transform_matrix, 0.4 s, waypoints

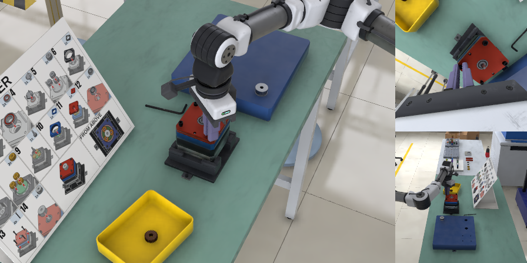R 668 278 117, 0 0 -100, 88 -47 -1, 8. Camera 204 979 1024, 39 -55 -73, -81 -59 1
matrix: 0.472 0.882 -0.005 0.668 0.882 -0.472 0.005 0.278 0.002 -0.006 -1.000 0.117; gripper: 0.008

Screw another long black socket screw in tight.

matrix: 0.980 0.200 0.001 0.668 0.200 -0.980 0.006 0.278 0.002 -0.005 -1.000 0.117; gripper: 0.000
